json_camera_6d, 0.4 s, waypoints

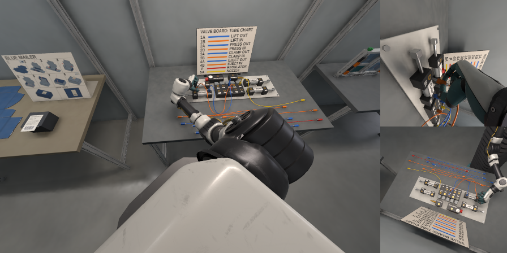R 56 -261 855, 74 15 66, -26 -84 48, 2, tips 18 34 106, 18 57 108, 7 45 63, -10 43 56, -22 42 50. Base. Head -45 60. Camera 695, 0 -50 -87
{"arm": {"position": [0.056, -0.261, 0.855], "rotation": [-0.621, 0.527, 0.580, -0.260, -0.837, 0.482], "gripper": 0.002, "thumb": [0.018, 0.034, 0.106], "index": [0.018, 0.057, 0.108], "middle": [0.007, 0.045, 0.063], "ring": [-0.010, 0.043, 0.056], "little": [-0.022, 0.042, 0.050]}, "base": [0.000, 0.000, 0.000], "head": [-0.784, 1.047]}

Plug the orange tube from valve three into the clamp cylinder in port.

{"arm": {"position": [0.058, -0.260, 0.863], "rotation": [-0.630, 0.519, 0.577, -0.258, -0.841, 0.475], "gripper": 0.000, "thumb": [0.018, 0.040, 0.103], "index": [0.019, 0.053, 0.105], "middle": [0.007, 0.045, 0.063], "ring": [-0.011, 0.043, 0.055], "little": [-0.022, 0.042, 0.050]}, "base": [0.000, 0.000, 0.000], "head": [-0.783, 1.047]}
